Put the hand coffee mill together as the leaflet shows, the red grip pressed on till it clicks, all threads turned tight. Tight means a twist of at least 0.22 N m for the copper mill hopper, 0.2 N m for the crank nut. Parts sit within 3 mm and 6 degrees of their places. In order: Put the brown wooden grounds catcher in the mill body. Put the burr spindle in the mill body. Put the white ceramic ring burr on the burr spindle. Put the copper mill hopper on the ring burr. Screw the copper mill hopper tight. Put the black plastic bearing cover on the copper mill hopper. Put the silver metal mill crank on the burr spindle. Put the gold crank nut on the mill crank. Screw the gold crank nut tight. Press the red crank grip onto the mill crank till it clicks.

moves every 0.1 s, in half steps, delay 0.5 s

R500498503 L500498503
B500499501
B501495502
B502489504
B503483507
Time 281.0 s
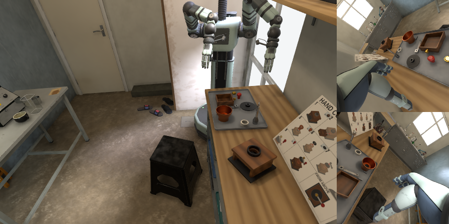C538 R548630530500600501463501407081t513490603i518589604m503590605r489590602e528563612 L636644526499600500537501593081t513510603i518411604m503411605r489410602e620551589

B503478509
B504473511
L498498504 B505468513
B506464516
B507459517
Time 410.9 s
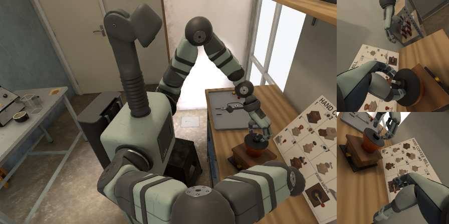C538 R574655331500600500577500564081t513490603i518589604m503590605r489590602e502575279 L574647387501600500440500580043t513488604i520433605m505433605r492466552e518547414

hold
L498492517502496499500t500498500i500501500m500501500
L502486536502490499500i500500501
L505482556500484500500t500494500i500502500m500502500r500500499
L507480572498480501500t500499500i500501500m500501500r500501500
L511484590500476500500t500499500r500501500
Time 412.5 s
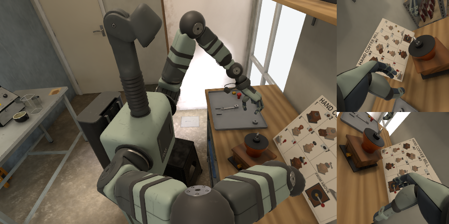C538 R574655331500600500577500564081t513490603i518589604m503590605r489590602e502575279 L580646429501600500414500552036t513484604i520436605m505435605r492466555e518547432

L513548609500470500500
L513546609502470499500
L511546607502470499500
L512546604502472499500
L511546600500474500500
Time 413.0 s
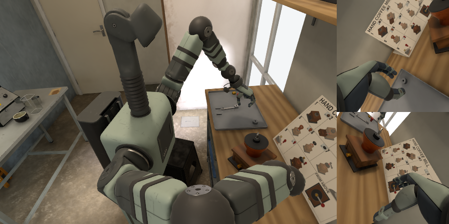C538 R574655331500600500577500564081t513490603i518589604m503590605r489590602e502575279 L583658456500600500404500529037t513485604i520436605m505435605r492466556e525555446

L506542574500480500500
L503536543502488499500
L501528517502494499500
L498524504
L497520500
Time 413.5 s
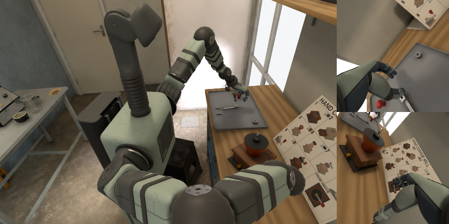C538 R574655331500600500577500564081t513490603i518589604m503590605r489590602e502575279 L587671485500600500400500502037t513485604i520436605m505435605r492466556e530569462

L499518498
L499510498
hold
hold
hold
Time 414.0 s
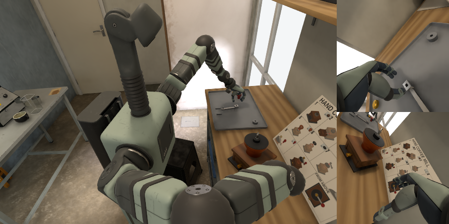C538 R574655331500600500577500564081t513490603i518589604m503590605r489590602e502575279 L589682497500600500400500491037t513485604i520436605m505435605r492466556e532580469

hold
hold
hold
hold
hold
L498496497
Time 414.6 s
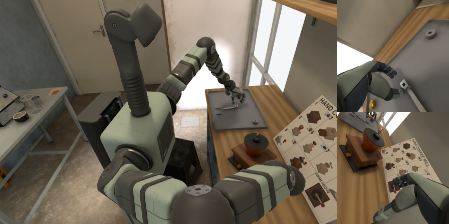C538 R574655331500600500577500564081t513490603i518589604m503590605r489590602e502575279 L589684497500600500400500491037t513485604i520436605m505435605r492466556e533581470

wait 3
L494504499
L492510499
L492516499500498500500
L493520498
L496522498
L497520500
L497514500
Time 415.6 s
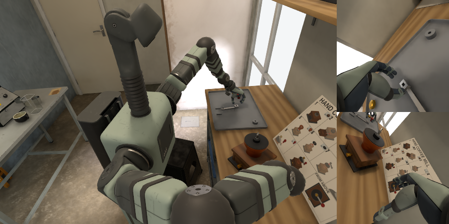C538 R574655331500600500577500564081t513490603i518589604m503590605r489590602e502575279 L588685497500600500400500491037t513485604i520436605m505435605r492466556e533582470

L496508498
L498502497
hold
Lt500501500
hold
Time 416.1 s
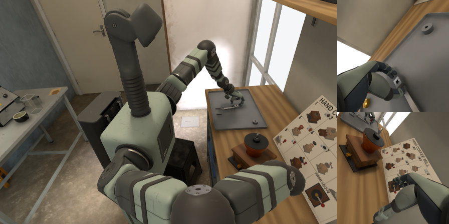C538 R574655331500600500577500564081t513490603i518589604m503590605r489590602e502575279 L588691497500600500400500490037t513485604i520436605m505435605r492466556e534586472

L497500500t500499500i500501500m500501500
Lt500495500i500505500m500505500
L497498500t500491500i500508500m500508500
Lt500488500i500510500m500510500
Lt500491500i500508500m500508500
Lt501495499i500502500m500502500r500500499
Lt501490497i499504499m500504498r500500498
Lt502483493i499507497m499507496r500500497
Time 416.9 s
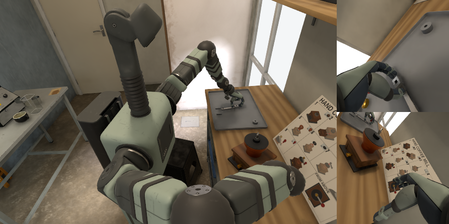C538 R574655331500600500577500564081t513490603i518589604m503590605r489590602e502575279 L588691497500600500400500490034t512484604i520438605m505438605r492466556e534586472

Lt502483494i499508497
Lt502482494i499510497m499510497r500500498
Lt502483495r500500498
Lr500500498
Lr500500498e483502518
